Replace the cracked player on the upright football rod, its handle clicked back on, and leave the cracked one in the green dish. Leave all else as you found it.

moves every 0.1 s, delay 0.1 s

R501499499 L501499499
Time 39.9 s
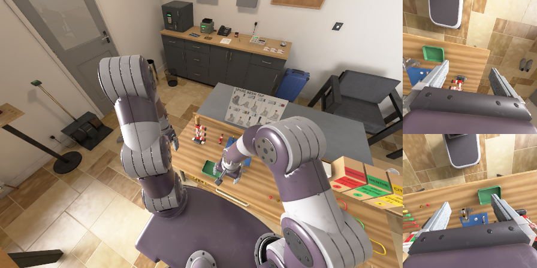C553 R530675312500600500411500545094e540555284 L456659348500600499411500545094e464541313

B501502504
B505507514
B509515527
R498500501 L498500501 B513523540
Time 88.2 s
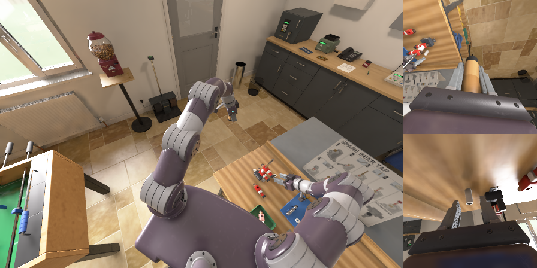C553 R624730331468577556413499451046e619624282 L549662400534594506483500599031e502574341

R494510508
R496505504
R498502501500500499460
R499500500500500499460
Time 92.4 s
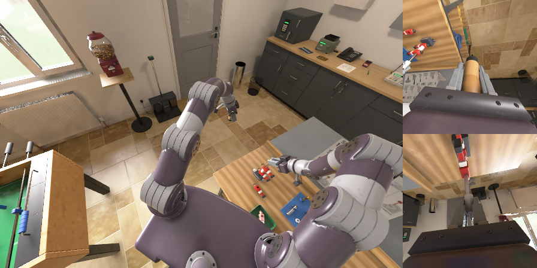C553 R600689339468577556413500451018e603582289 L549662400534594506483500599031e502574341

R498528498
R498517498
R498508499
hold
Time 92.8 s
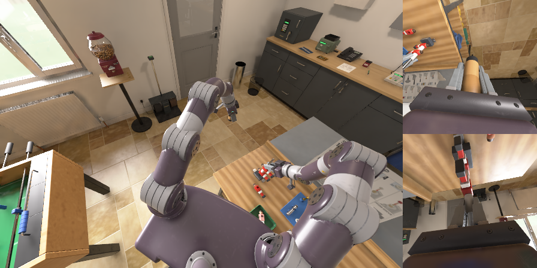C553 R600700339469576556413500451018e605589291 L549662400534594506483500599031e502574341

hold
hold
R498500498499500500528
hold
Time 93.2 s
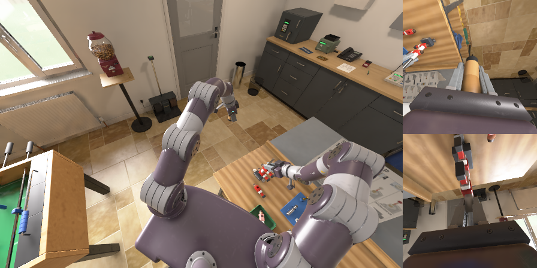C553 R600700339469577556413500451018e605589291 L549662400534594506483500599031e502574341

R498499499
R500496498
R503489492
R507482485
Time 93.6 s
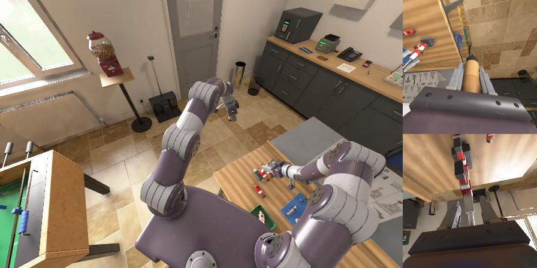C553 R600698337469577556413500451046e605588290 L549662400534594506483500599031e502574341

R508478482
R507481479
R504493470498500499500
R501506462496500498500
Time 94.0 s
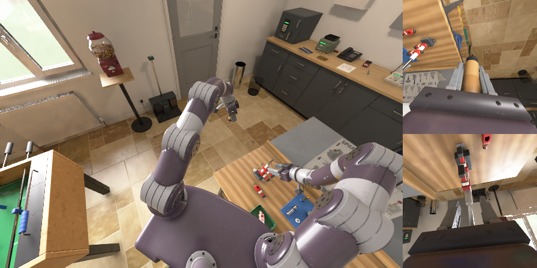C553 R604692328469578555413500451046e608580283 L549662400534594506483500599031e502574341

R498515461496500498500e505507483 Le501501501
R495521464496500498500e497515480 Le501500501
R493526466496499498500e491522479 Le501500501
R491533468495499497500e487528479 Le501500501
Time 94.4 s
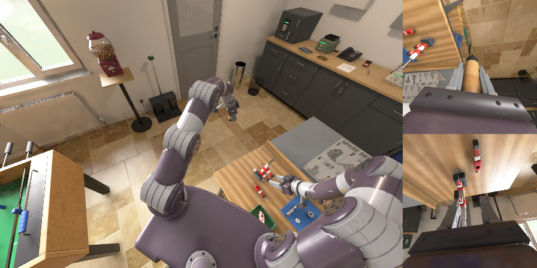C553 R602700312472581551413500451046e607585274 L549662400534594506483500599031e502573341

R489539473495500497500e486534485 Le501500501
R487542482495500497500e486537493 Le501501501
R488537491496500498500e487533499 Le502502501
R492526499497500498500e488523502 Le501502501
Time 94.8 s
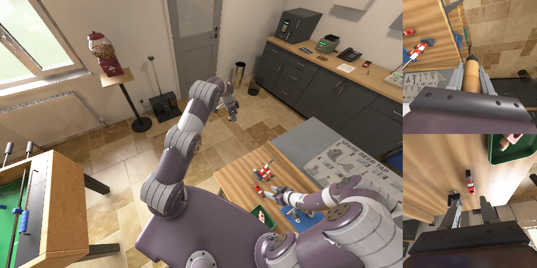C553 R598718305474585545413500451046e602601270 L549662400534594506483500599031e503573342

R495514502
R497506501499501499500
R498502499e496503500
R499500499e497502500
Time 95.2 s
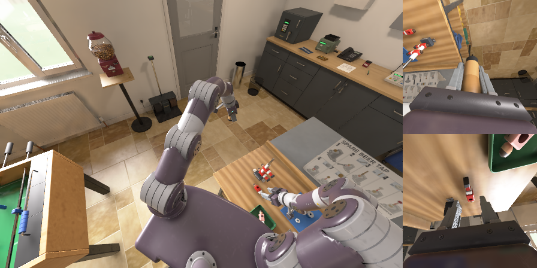C553 R597722305476587544413500451046e599604270 L549662400534594506483500599031e502573341

Re499501501
hold
hold
R496509504500499500500
R493519509e493522506 Le500502502
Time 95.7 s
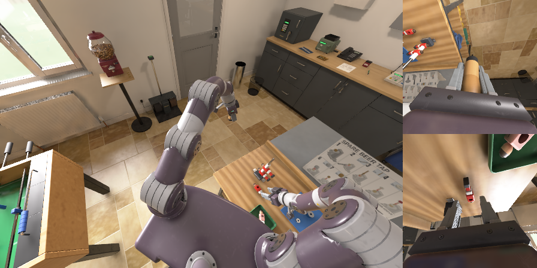C553 R597722306476587544413500451046e599606271 L549661400534594506483500599031e502573341

R492524511e488528505 Le500502502
R492524511e487528503 Le500502502
R493519509e490522503 Le499501501
R495512506e493515502 Le500501500
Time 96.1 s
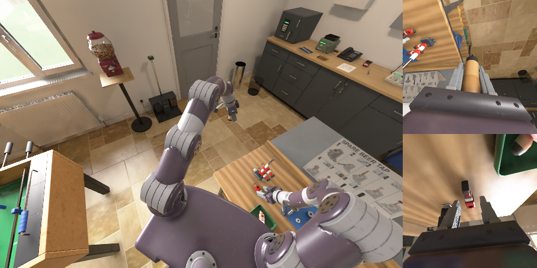C553 R594733311475587543413500450046e594617273 L549661400534594506483500599031e502573341

R498506503e496508502
R499502501500500500460e498504502
R499501500500500500460
R499500500500500500460
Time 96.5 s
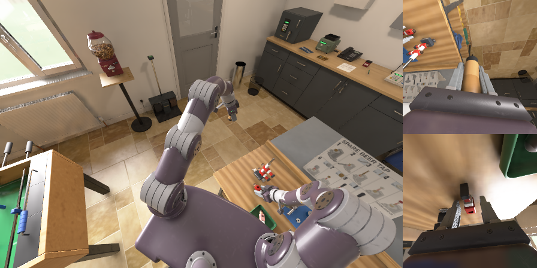C553 R593735312475587543413500450029e593618273 L549661400534594506483500599031e502573341

R499500499500500500490
R499500499500500500490
R499500499500500500490
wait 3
R499487499
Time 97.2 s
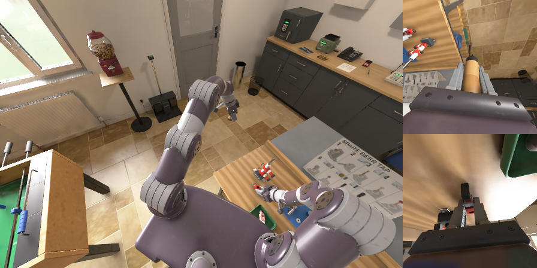C553 R593735312475587543413500450022e593618273 L549661400534594506483500599031e503573341

R499472499
R500458501
R500451502
R501448504
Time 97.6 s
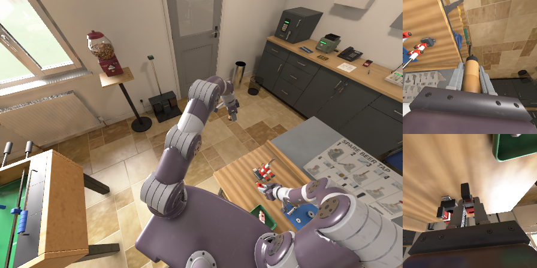C553 R593719313476587543413500451022e591603271 L549660400534594506483500599031e502573341

R502447507
R502447509e497454501 Le500501501
R503448510e496455500 Le500500501
R504449511e495458499 Le500500501
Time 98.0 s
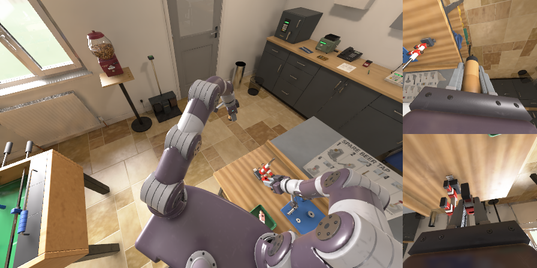C553 R595697316476587543413500451022e589584270 L549661400534594506483500599031e503573341

R505449513500500500500e494461499 Le500501501
R505449515e494463499 Le500501500
R506450518
R508454521
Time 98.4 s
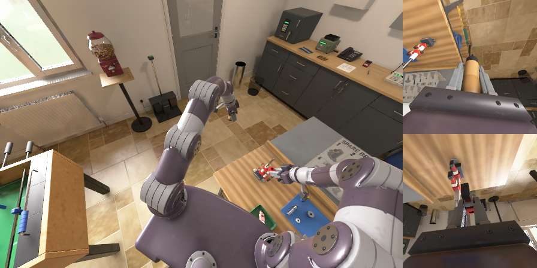C553 R597676323476587543413500451022e586568270 L549661400534594506483500599031e503573341

R509460523
R509475523
R508491521
R505504514
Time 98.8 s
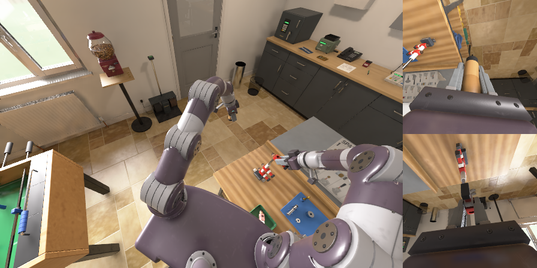C553 R601665332475587542413499450022e586563272 L549661400534594506483500599031e503573341

R502510506501501500500
R500508502
R500504499
hold
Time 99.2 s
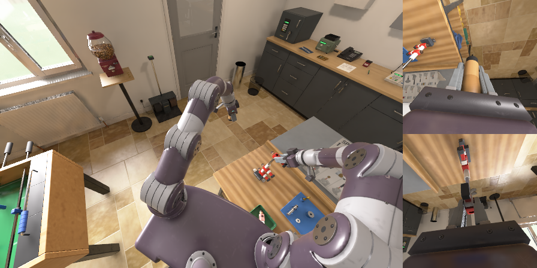C553 R602669334475587543413500451022e587566274 L549661400534594506483500599031e502573341

R499499499
hold
hold
R500507498
R500516498
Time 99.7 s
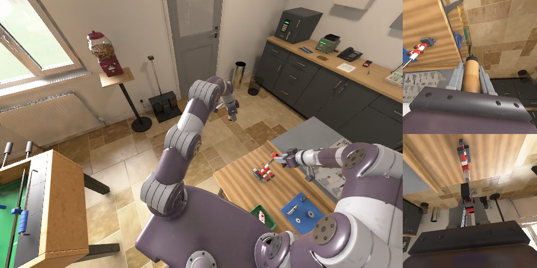C553 R602669334476587543413500451022e588567275 L549661400534594506483500599031e503573341

R500523498
R499528498
R499532498
R499533498500500500510
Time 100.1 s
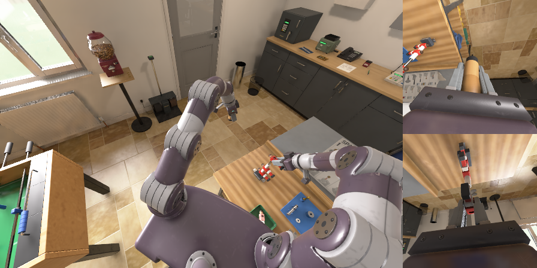C553 R602680334475587543413500451022e590576278 L549661400534594506483500599031e502573341

R499525497
R499516497
R499507498501500499500
hold
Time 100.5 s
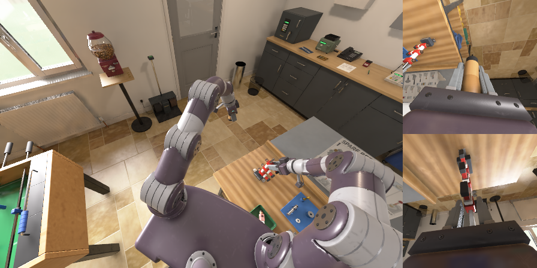C553 R602690334475587543413499451032e592582279 L549661400534594506483500599031e502573341

R499499499500500500490
hold
hold
hold
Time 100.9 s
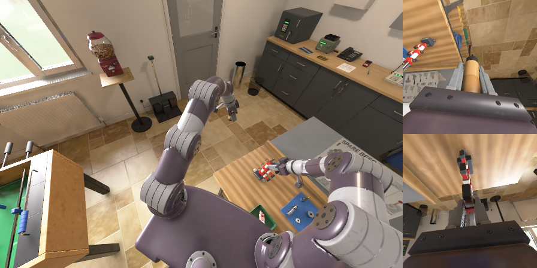C553 R602690334475587544413500451023e592582279 L549661400534594506483500599031e502573341

hold
R499499499500500500523 L507500489
R499498499 L516501479
L524501470
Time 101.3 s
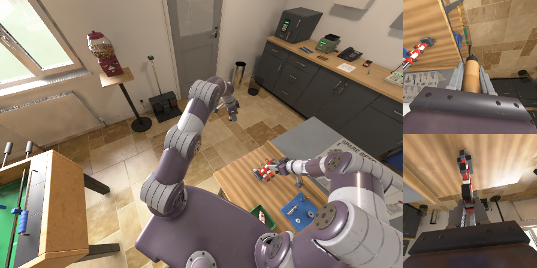C553 R602690334475587544413500451043e592582279 L551662397534594506483500599031e505571339

R500496498 L530502464
R503487493 L532501463
R506477487 L532501463
R508472482 L531502462
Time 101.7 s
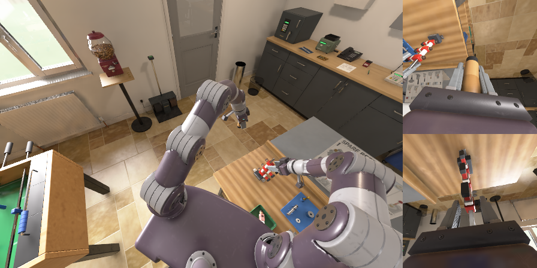C553 R603687332475587544413500451046e592578276 L564663382533594506483499599031e512568331

R511470479500500500540 L531501462
R515470471500500500540 L531501462
R519471464500499500540 L531502462
R521474462500499500516 L531502463
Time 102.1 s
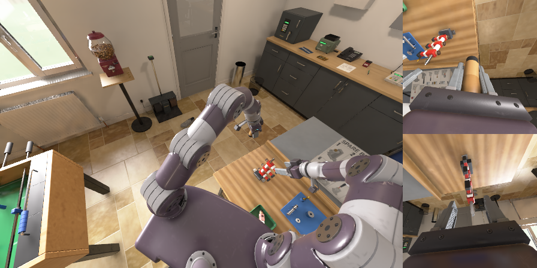C553 R609674321476586544413501451088e592568266 L579664367533594506483499599031e520567323

R520477463 L531502463
R515482471499500500500 L531503463
R509488481 L530505464
R503494491 L528506466
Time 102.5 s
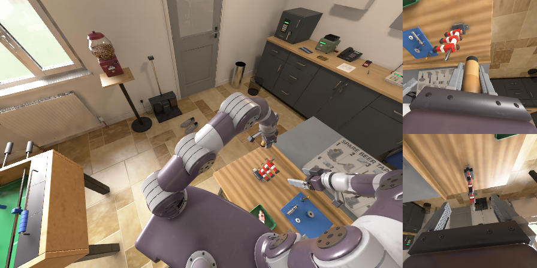C553 R617666308476586544413501451094e593562259 L593666351533594507483499599031e528570315

L525508470
R499499500 L517509479
L509507489
L502505495
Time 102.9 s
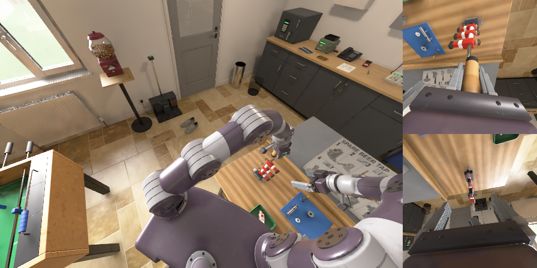C553 R618665307476587544413500451094e593562259 L603670340533594506483499599031e533574310

L500502498
hold
hold
L498498499
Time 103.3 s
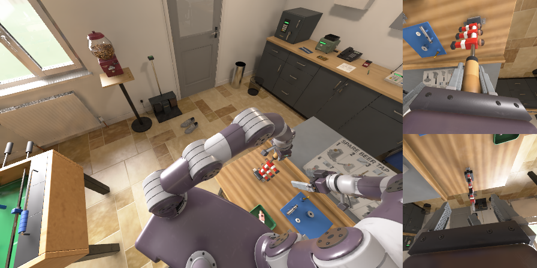C553 R618665306476587543413500451094e593562258 L604671339534594506483499599031e534574310

hold
L498500499
L498506500499500500500
L499512500
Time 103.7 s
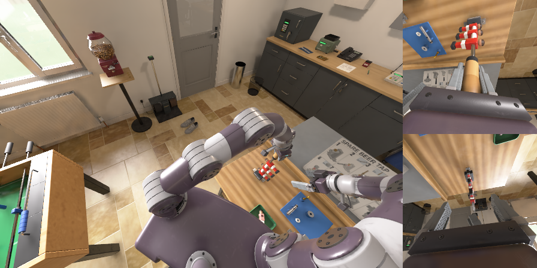C553 R618665307476587543413500451094e593562258 L603672339534594506483500599031e534575310

L499517500
L499519500
L498520499
L498519499
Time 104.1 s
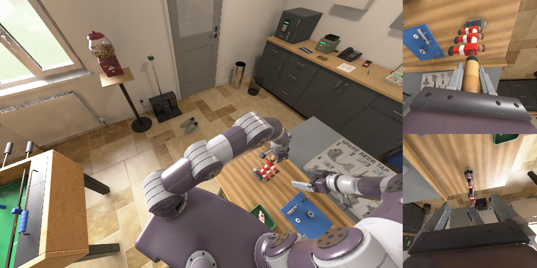C553 R618665306476587543413500451094e593562258 L604680339534594505483500599031e536581311

L498517499
L498513500
L499509500
L498511499
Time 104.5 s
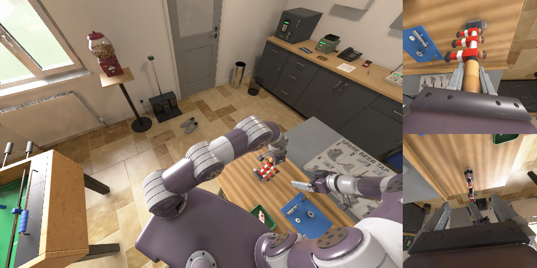C553 R618665307476587544413500451094e593562259 L604685340534594506483500599031e538585312

L497512499
hold
hold
L497508498
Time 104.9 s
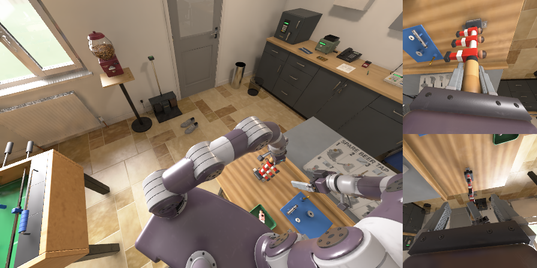C553 R618665307476587544413500451094e594563259 L605685340534594506483500599031e538585313

L497503498
L497500498
L497497498
hold
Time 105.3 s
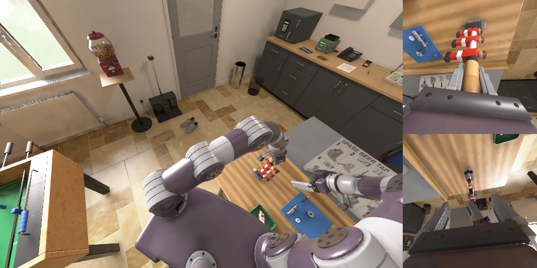C553 R618665306475587543413500451094e593562258 L603685339534594506483500599031e537584311

hold
L498496499
hold
hold
L498496499500500500529
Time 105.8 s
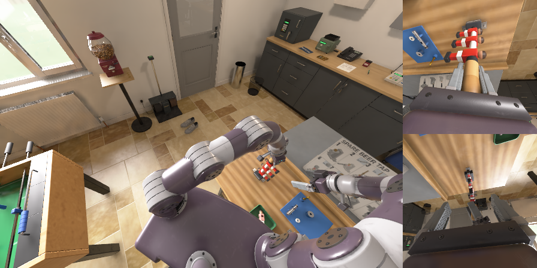C553 R618665306476587543413500451094e592562258 L603685339533594506483500599031e537584311

L498497499
hold
L498500499
R499499500 L499500500
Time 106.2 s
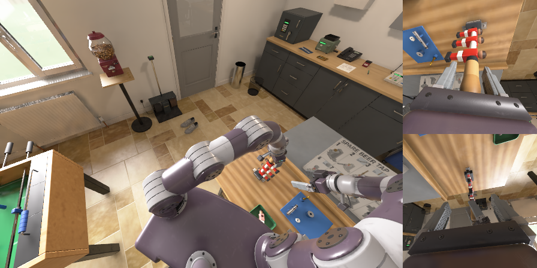C553 R618665306476587544413500451094e593562259 L604685339533594506484500599060e538584312

L498498500
L495487499
L490475498
L486466497
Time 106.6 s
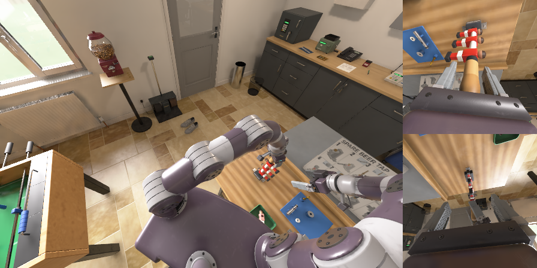C553 R618665306476587543413500451094e593562258 L602681339534594506483500599060e535579311

L484462497500500500534
L484465498
L482472501
L473479509
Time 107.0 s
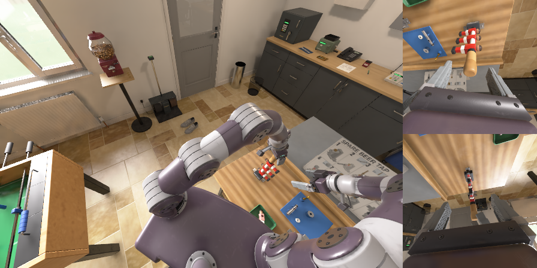C553 R618665307476587543413500451094e593562259 L597666338534594506483500599094e529566309

L464485516
L459490520
L457493521
L459495521
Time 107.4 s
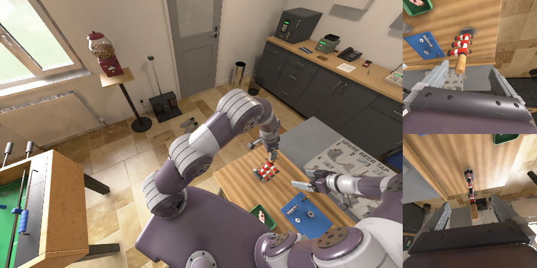C553 R618665307475587543413500451094e593562258 L582661345534594506483500599094e518558313

L463497518
L472498513
L481498509
L490499504
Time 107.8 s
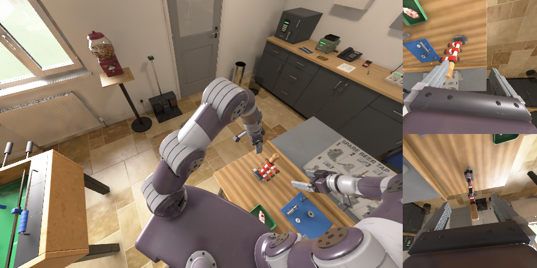C553 R618665306476587543413500451094e593562258 L569659352534594505483500599094e512555316

L496499501
hold
hold
hold
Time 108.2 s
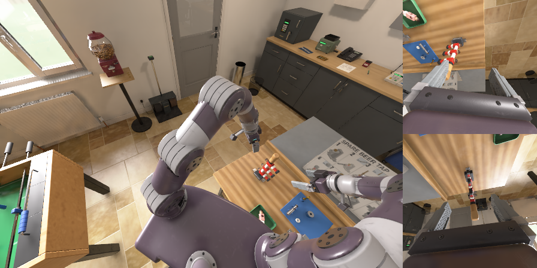C553 R618665306476587543413500451094e593562258 L567659353533594506483500599094e512555316

hold
L498499500
hold
L498499500
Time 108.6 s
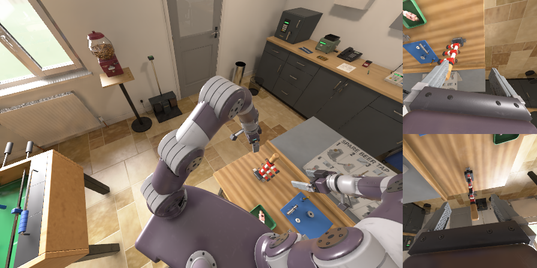C553 R618665306476587543413500451094e593562258 L567659353533594506483500599094e512555316

hold
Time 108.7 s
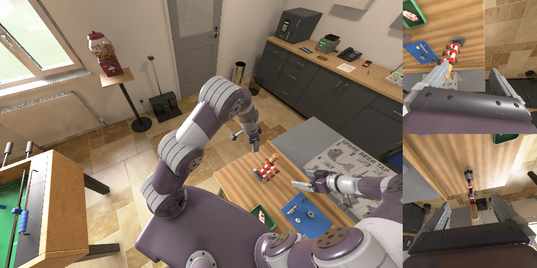C553 R618665306476587543413500451094e593562258 L567659353533594506483500599094e512555316

hold
hold
hold
hold
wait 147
done
